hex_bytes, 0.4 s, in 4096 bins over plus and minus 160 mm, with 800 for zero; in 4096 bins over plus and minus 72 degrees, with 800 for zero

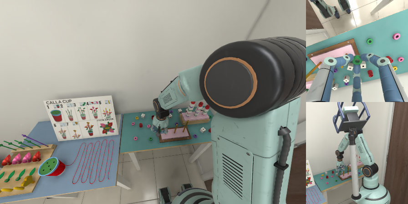R 43 606 331, -1 100 0, -74 -1 67, 22, tips 0 -18 147, 16 10 146, -17 10 146. Base. Camera 1523, 0 72 69, 100 0 0

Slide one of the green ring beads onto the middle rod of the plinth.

4315685BF7FB80471EF35800800800800800800800800800800800800
